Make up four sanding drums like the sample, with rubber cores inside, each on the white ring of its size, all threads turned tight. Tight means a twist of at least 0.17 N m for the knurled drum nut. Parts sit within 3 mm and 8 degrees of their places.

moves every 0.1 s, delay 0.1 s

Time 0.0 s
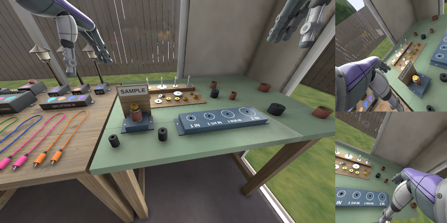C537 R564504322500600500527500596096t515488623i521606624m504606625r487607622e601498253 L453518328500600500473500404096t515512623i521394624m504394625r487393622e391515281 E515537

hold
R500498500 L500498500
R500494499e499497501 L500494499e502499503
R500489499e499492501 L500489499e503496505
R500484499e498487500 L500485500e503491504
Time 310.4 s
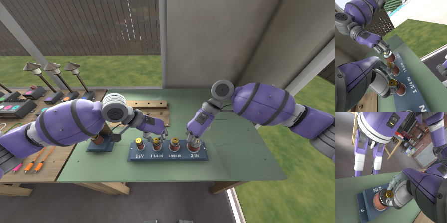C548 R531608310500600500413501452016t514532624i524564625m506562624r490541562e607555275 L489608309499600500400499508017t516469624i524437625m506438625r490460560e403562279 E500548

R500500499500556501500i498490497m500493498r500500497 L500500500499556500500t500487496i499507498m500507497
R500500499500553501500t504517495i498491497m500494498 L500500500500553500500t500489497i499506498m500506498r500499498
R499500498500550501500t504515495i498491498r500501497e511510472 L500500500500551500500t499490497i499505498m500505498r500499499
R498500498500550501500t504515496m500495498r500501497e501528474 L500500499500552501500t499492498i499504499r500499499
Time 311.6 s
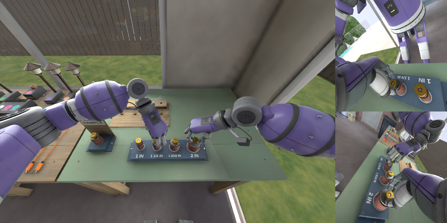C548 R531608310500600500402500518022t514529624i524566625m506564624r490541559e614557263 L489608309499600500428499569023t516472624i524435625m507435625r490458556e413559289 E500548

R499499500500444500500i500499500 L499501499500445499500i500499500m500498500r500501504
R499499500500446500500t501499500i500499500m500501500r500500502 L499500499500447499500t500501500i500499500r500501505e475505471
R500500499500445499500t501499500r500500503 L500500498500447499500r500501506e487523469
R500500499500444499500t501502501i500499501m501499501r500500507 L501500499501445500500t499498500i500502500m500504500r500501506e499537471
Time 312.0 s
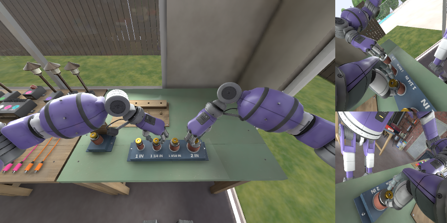C548 R531607310499600501419499441023t514528624i524566625m506566624r490541559e603560277 L489608309499600500400499496025t516473624i524434625m507433626r490459560e400560277 E500548

R500500499500443499500t501504501i500497501m501497501e464491533 L500501500501443500500t500497500i499501500m500502499
R500500500500451499500t501502500i500499500m501500500e472478530 L500499501501450500500t500490498i499504499m499505498r500500501
R500500500500490499500t501510497i500496498m500497498r500500499 L500499501501490500500t500497500i500503500m500501500r500500501
R501501499500531499500t500502499i500498499m500499500r500499500e520495488 L501501500500531500500t500493498i500503499m500505499r500499500
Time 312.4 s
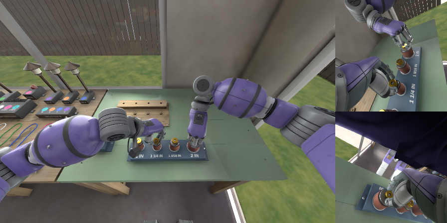C548 R531607310498600500484500401021t515529625i524565626m507564625r490541566e589555291 L489607309500600500432500427021t515471624i523435625m506435625r490460565e402573269 E500548

R501500499500551500500t500502500i500499500m500500501 L500501500500551501500t502484495i499507498m500509497r500499498e492477510
R501500500500553500500t502507499i499497500m500498500r499500500 L500500500500554500500t502479493i498509497m499511496r500500497
R500500499499555500500t503516495i499494498m499494497r500500497 L500500501500555500500t501481493m499509496r500500497
R500500499499555501500t504517495i499493498m499493497 L500500501499555500500t501481494m500509497r500500497
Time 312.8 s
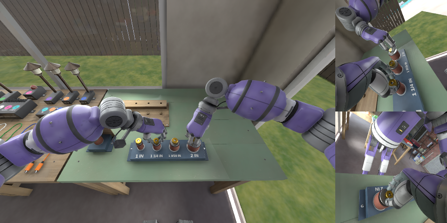C548 R531608310500600501431501428020t514530625i524564625m507564625r490540565e600554283 L489608309499600500402499479018t516469624i523437625m506437625r490459563e400566273 E500548

R500500499500555501500t503513496i499494498m500496498r500500497 L501500500499555500500t500483495r500500497
R500500499500556501500t504511497i499495499r500500497 L501500500500556500500i499508498r500500497
R499500499500553501500m500498499e520500469 L500500500500553500500t500484495i499507498m500508497r500499497
R499500498500550501500r500501497e511513472 L500500499500551500500t500486495i499506498m500507497
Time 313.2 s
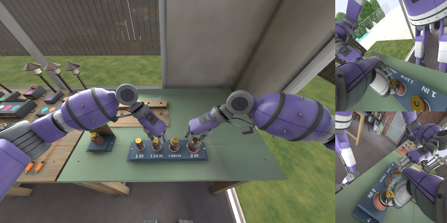C548 R532608310500600500401500512018t514531624i524564625m506563624r490540561e615553265 L489608309500600500424500564017t516469624i523437625m506437625r490459559e415564288 E500548

R498500498500550501500t503510497r500501497e502528474 L500500499500551501500t499487496m500506497r500499498
R498500499500552500500m500498500e492538479 L501500499500552501500t499488497i500505499m500506498r500499498e539482525
R499499500501541501500r500501498 L500499500500540501500i500504499m500505498e528477521
R499499500502521501500 L500499500500521501500t499487496r500499499
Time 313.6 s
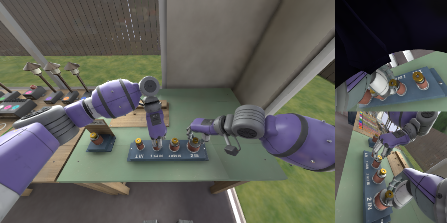C548 R531608309500600499428501569018t514530624i524564625m506563624r490541558e614562257 L489608309501600500479500598018t516470624i523437625m506438625r490458557e426560295 E500548

R499499500501506500500 Lt499489497
Rt504510497r500501499 L499500499500501501500t499490497
Li499504499
R499499500501499500500t502505499i499498499m500499499 L500500500500499501500t500495499i500502500m500503499
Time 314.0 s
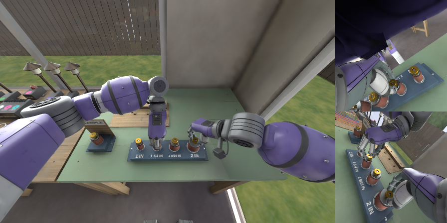C548 R531608309499600500443500582018t514530624i524564625m506563625r490542557e613566256 L489608309500600500498500600018t515470624i524437625m506437625r490457556e430557298 E500548

R499500500501497500500t499500500i500499500m500501500r500499501 L500501500500497500500t501500500i500499500m500500501e498496501
R499501500500485500500t500499500i500501500 L500501500500485500500t500501500i500499500m500499500e488492499
R499501499499465499500t500499500i500502500m500502500 L499501499500466500500t500501500i500498500m500498500
R499500500500453499500t500498500i500503500m500502500e506473515 L499501500500453500500t500501500i500497500m500497500
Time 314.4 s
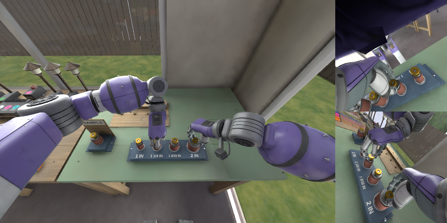C548 R531608309500600500429500571021t513529624i524564625m506564625r490542557e615562257 L489608309500600500481500598021t515472624i524436625m506436626r490457556e424555297 E500548

R500499501501452500500t500498500m500502500 L499500500500451500500t500501500m500497500
R501499502500453501500e492491522 L500500500500452500500t501501500i500499500
R500500500499449500500m500501500r500500501 L500500500500449500500t500501500m500498500r500501502
R500500500500446500500t501499500m500501500r500499505 L499500501501446500500t500501500m500499500r500502504
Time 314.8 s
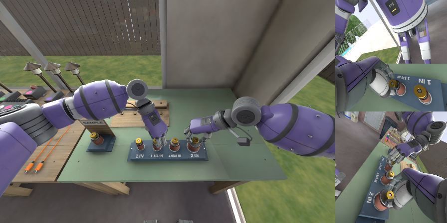C548 R531608310500600500400500505025t514527624i524567625m506566625r490541557e612557267 L489608309499600500420499560025t515473624i524433625m507433626r490457556e408557287 E500548

R499500500500447500500r500499506 L499500500501447499500
R500500500500447500500r500499506 L500500499500448499500i500499500r500501505e475507472
R500500499500448499500r500500504 L501500499500449499500r500501505e487524472
R500500499500447499500t501502500i500498500m500499500r500500503 L500500500501448500500t500498500i500501500m500503500r500501506e497532474
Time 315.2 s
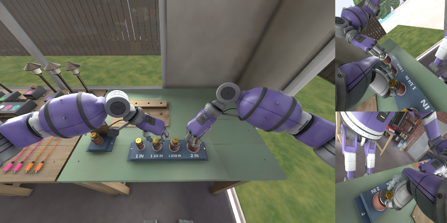C548 R531608310499600501426499433026t514526624i524567625m506567625r490540564e599560281 L489608309499600499401499485026t515474624i524433625m507432626r490459561e399561275 E500548

R500500500500446499500t501505500i500496500m500496500e464494531 L499500500501446500500t500496500i500504500m500505500
R500500500501451499500i500496500e470490526 L500499501501451500500
R501501500500486498500t500504499i500498499m500499499 L501499501501486499500i499500500m500501499
R501500500500529499500t501512496i499495498m500497498r500500497 L500500500500528500500t500492498i499501499m500503498r500500498
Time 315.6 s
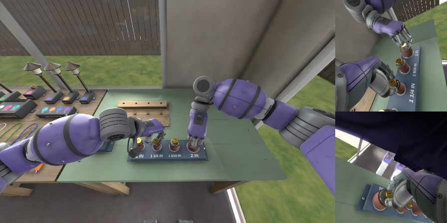C548 R531608309498600500487500401021t516528624i524564626m506564625r490540566e589557290 L489608309500600499433500426021t515471625i524436625m507436626r490460566e401570270 E500548

R501500499500548500500t502520493i498491497m500493497 L500501500500548501500t501486495i499504498m499506497r500500497
R501500499500551500500t503521493i498490497m500492497r500500497e534500471 L500500501500552500500t501485495i499506498m499507497
R500500499500553500500t504520493i498490497r500500497 L500499501500553499500t501484494i499507498m500507497r500500497
R500500499500552500500t504521493i499489497m500492497 L501499500500552499500t501482494i499508498m500508497r500500497
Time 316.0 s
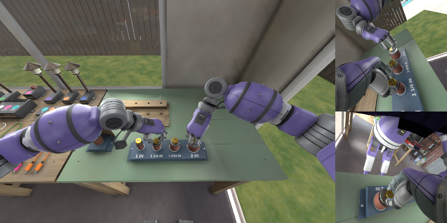C548 R531608310500600501434500425017t514531623i523564625m506563624r490540563e599558282 L489608309499600500403499475018t516469624i523436624m506437624r490460564e399563274 E500548

R500500499499555501500t504520494r500500497 L501499500500554500500t500481494m500509497
R500500499500556501500t504519494m500493498r500501497e529490465 L501499500499555500500i499509498r500500497
R500500499500554501500t504518494i498491497m499494498 L501499500499555500500
R499500498500551501500t504515495i498492497m499495498r500501497e514504472 L501499499500553500500t499482494r500499497e539491531
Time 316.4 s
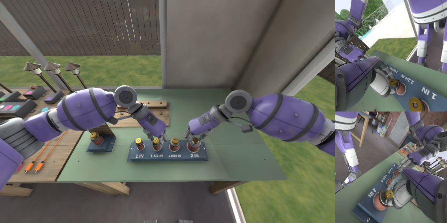C548 R531608310501600500400501496017t514531624i525563625m506562624r490541559e612556268 L489608309500600500414500551017t517468624i523436625m506437625r490460560e409561285 E500548

R499500498500551501500t504512497i498494498m500496499e504523473 L501499499500552501500t499485495i499507498m500507498
R499500499500552500500t504512497m500497499r500501498e494535478 L500499499500552501500t498486495i499506498m500505498r500499498
R499499500501537501500t502507498i499496499m500498499r500501500 L500499499500537501500t498492498i500504499m500503499e528488517
R499500499501497501500t500501500i500499500m500499500r500500501 L500499499500497501500t499498500i500501500m500500499r500500501
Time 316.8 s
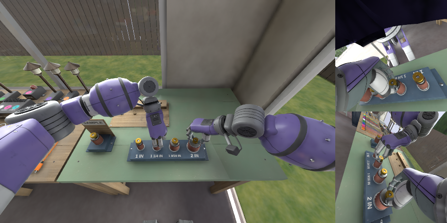C548 R531608309500600499425501567017t514530624i524563625m506562624r490542557e614563257 L489608309501600500475500597017t518469624i523436625m506438625r490459557e425558296 E500548

R498500499501463500500t500499500i501500500m500501500e507476512 L499499499500464501500t498500500i500499500m500499500
R499500500501451500500t500499500i500501500m500501500e504472520 L499500499499451501500t498501500m500498500r500501501
R500499501500451500500t500499500i500502500m500502500 L499500500500451500500t499501499i500498500m500498500
R500499501500449500500i500502500 L500500500500449500500t500501499i500498500m500498500e461500474
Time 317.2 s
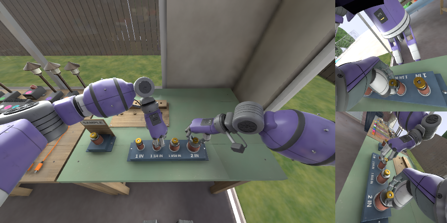C548 R531608309500600500405500530021t515528624i524564625m506564624r490542557e615557263 L489608309499600500437500578021t517471625i523435625m506436625r490459558e414558290 E500548

R500500500500446500500t499499500m500501500 L500500500500446500500i500498500m500498500
R499500500500447500500 L499500500500448500500i500500499
R499500499500447500500 L499500499500448499500i500501500
R500500499500447499500t500499500i500501500m500501500r500499503 L500500499501448499500e481511473
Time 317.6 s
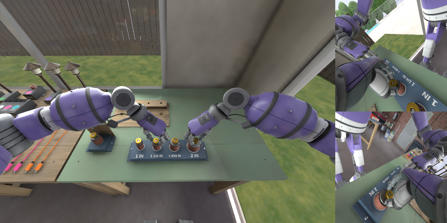C548 R531608310499600501411499454023t514527624i524566625m506565624r490542557e604560276 L489608309499600500401499510024t517472624i523433624m506434625r490460558e400557279 E500548

R500500499500447499500r500499504 L501500499501449500500t500501500i500500501m500499500r500500503e494531473
R500500500500446499500t501499500i500501500r500499505e464495533 L501501500500446500500t499502500i500499500r500500505e506540476
R500500500500446499500i500501500m500502501r500499504e467481532 L500500501500445500500t499501501
R500500500501458498500r500500504e476477525 L500499501501458500500t499501501i500499500r500500504
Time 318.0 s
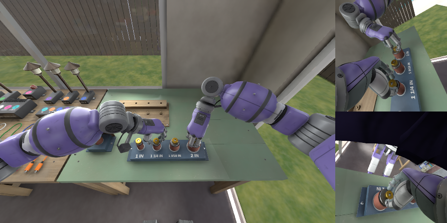C548 R531608310498600500470500405025t514526624i524567625m506566624r490541562e589557290 L489608309500600499422499438025t516473624i523433625m506433625r490460562e401570270 E500548

R501500500500480498500m501501501r500500503 L499499501501479500500r500500503
Lm501499500
R500500500500500500500r500500501 Lt499499500r500500502
Rt500506500i499495500m500494500 Lt499494500i500505500m500505500
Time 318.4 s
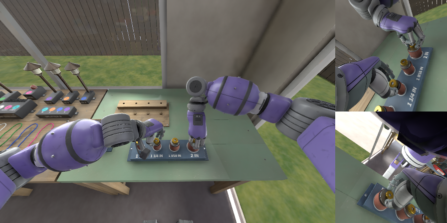C548 R531608309500600500498500400026t515526624i524567625m506568625r490540565e586554293 L489608309500600500443500418027t516474625i523432625m506433625r490460565e403574269 E500548

Rt500510500i499490500 Li500511500m500511500
Rt500507500m500494500 Lt500495500i500507500
Rt500501500i500501500m500499500 Lt500497499i500501500m500499500
Rt501511496i499497498m500495497r500500499 Lt501485496i499502498m500501498r500500498
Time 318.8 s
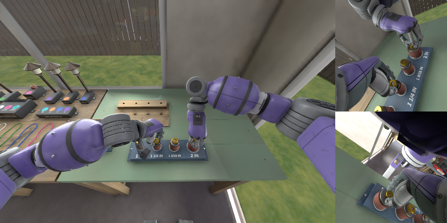C548 R531608310499600500497500400019t515529625i524563626m506563626r490540566e586554293 L489608309500600500443500418019t515472625i524438626m506439626r490460566e403574270 E500548

Rt502521492i498492496m499491495r500500497 L500501500t502477492i499507497m499505496r500500497
Rt503525490i498488496m499488494 Lt502481494m499508497
Rt502517495i499492498m499492497r500500497 Lt502482494i498510497m500509497r500500497
Rr500500497 Lt502481494i498511497r500500497
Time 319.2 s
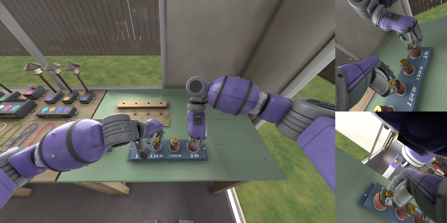C548 R531608310500600500497500400016t515531624i523563625m506562625r490540563e586554293 L489608309500600500443500418017t515469624i524436625m506437625r490460563e403574270 E500548

Rt501516495 Lm500509496
Rr500500497 Lt502480493r500500497
Lt502479493i498511496
Rr500501497 Lr500499497
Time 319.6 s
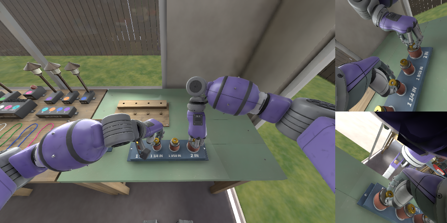C548 R531608310500600500497500400017t515531624i524563625m506562625r490541560e586554293 L489608309500600500443500418017t515469624i524437626m506438625r490460560e403574270 E500548

Lt502478492i498512496m500509496
Lt502477492r500499498
R500500499500505500500r500501498 L500500500500505500500m500510496r500499498
R500500499500512500500 L501501501500513500500t502476491
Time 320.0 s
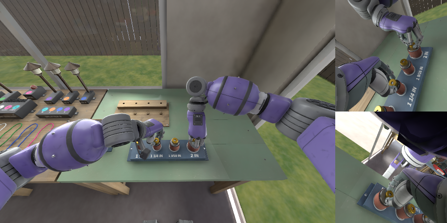C548 R531608310500600500496500400017t515531624i524563625m506562625r490541557e586554293 L489608309500600500442500419017t515469624i524437625m506438625r490459557e403574270 E500548

R500500499500517500500 L501501501500518500500t502475491i498513496r500499499
R500500499500519500500t502518494i498492497r500501500 L501500500500520500500
R500500499500519501500t503520493i498491497m500492497 L501500500500519500500r500499500
R499500499500519501500t503523492i498490496m500490496e514499491 L501500499500519499500
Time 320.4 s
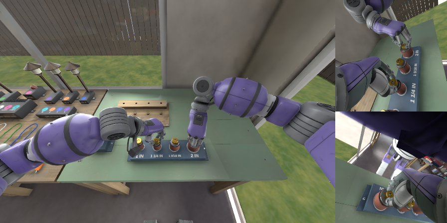C548 R531608309500600500471500404017t514530624i524562625m506562625r490543556e591555290 L489608310499600500423499437016t516469624i524437625m506440624r490458556e400570270 E500548

R499500499500519500500t504524491 L501500499500519499500
R499500499500519500500 L502500498500519500500
R500500499500519501500 L502500498500520500500
R500500499500519501500 L502500498499520500500t498475490i497515495m500506497
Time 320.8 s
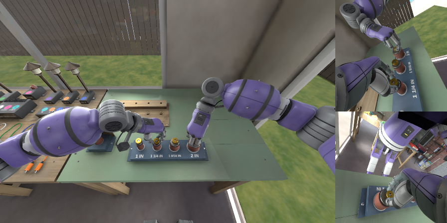C548 R531608309500600500445500416016t514531624i524562625m506562625r490543556e596554286 L489608310499600500408500460016t518469625i525436626m506441624r490457556e399566271 E500548

R499500499500519500500 L501500498499520500500
R499500500500519500500 L502500497500520500500
R499500500500519501500 L502500497500520500500
R499500499500519501500e513496488 L501500497499520500500
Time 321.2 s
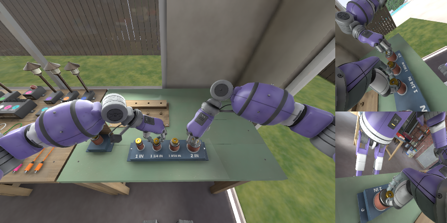C548 R531608309500600500424500435016t513531624i524562625m506562625r490543556e602555281 L489608310499600501401500488015t519469624i524436626m505441624r490457556e399564274 E500548

R499500499500515500500 L501500497499517500500t496476491
R499500500500511500500 L501500497499512500500
R499500500500508500500 L501500496499509500500t494476491i497516494m501504498
R499500499500506500500 L501500496500508500500
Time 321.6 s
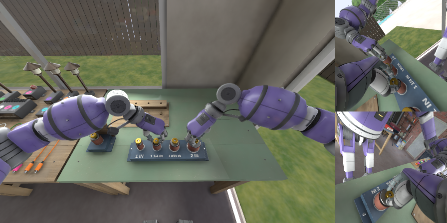C548 R531608309500600500412500452016t513531624i524562625m506562625r490543556e606554277 L489608310500600500400500508015t519468624i524435626m505442624r490457556e402563277 E500548

R499500499500506500500 L501500496499507500500
R499500499500506500500 L501500496499507500500
R499500500500510500500t506524492i498490497 L500500496499511500500t507481493i498516495
R499500500500515501500 L500500496499516500500
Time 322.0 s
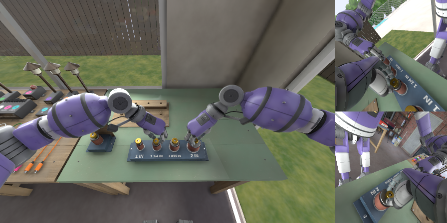C548 R531608309500600500408500461016t513531624i524562625m506562625r490543556e607553275 L489608310500600500402500518010t507464623i523436625m506443623r490457556e403563278 E500548

R499500499501513501500 L500500496500514501500t510481493i498517494
R499500499501506500500
L498500495499502501500t510480493i499514495m499505498
hold
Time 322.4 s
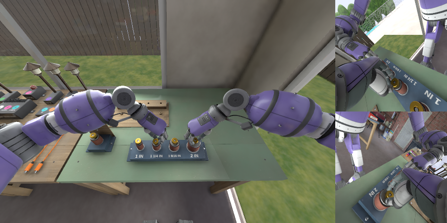C548 R531608309499600500403499475016t514531624i523562625m506562625r490543556e610553272 L490608310500600501405500532006t507462622i523438625m506445622r490457556e406563281 E500548

hold
R499500499500505500500
R499500499500512500500
R499500499500517500500 Lt510483494
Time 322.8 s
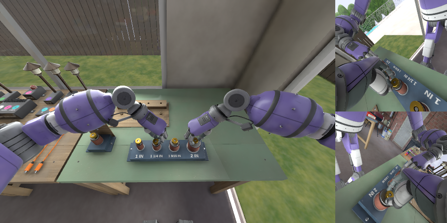C548 R531608309500600500402500480016t514531624i523562625m506562625r490543556e610553271 L490608310500600501405500532003t507460622i524437625m505448621r490457556e406563281 E500548

R499500499500519500500
R499499499500514501500
R499499500500506501500 Lt510484494i498514496m500501500
hold
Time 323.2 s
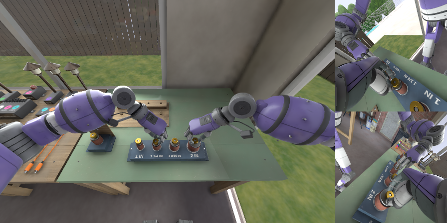C548 R531608309499600500400499502016t513531624i523562625m506562625r490543556e613552267 L490608310500600501405500532003t507460622i524437626m505448621r490457556e406563281 E500548

Lt510485495
Lt510487496i498513496m501500500
R499500499501505500500
R499500499500513500500t507524491 Lt510488496i498512496m500499500
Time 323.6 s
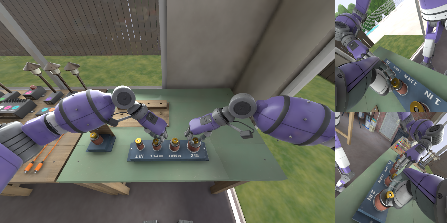C548 R531608309499600500400499505016t513531624i523562625m506562625r490543556e614552266 L490608310500600501405500532004t508461622i524437626m506447622r490457556e406563281 E500548

R499500500500517499500 Lt509488496
R499500500500518499500e505495494 Lt509489496i499511496
R499500500500514500500
Lt510487496i499512496
